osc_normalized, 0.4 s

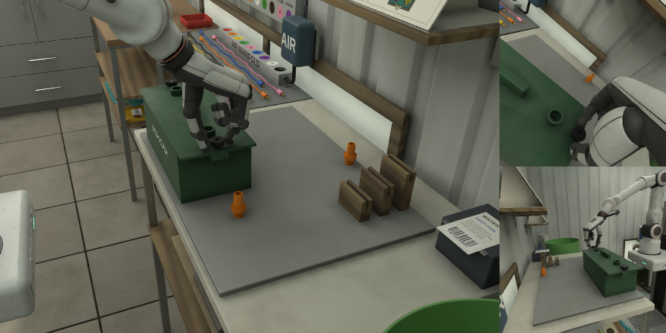R 554 48 160, -1 0 -100, 99 14 -1, 17, tips 18 40 177, 25 93 179, 9 63 99, -14 58 89, -31 58 80. Base. Camera 321 -763 612, 30 80 -52, 94 -35 0

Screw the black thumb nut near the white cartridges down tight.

[0.000, 0.000, 0.000, 0.000, 0.000, 0.000, 1.00, -0.064, 0.078, -0.005, 0.064, -0.076, -0.008, 0.000, 0.000, 0.000, 0.000, 0.000, 0.000, 0.000, 0.000, 0.000, 0.000, 0.000, 0.000]
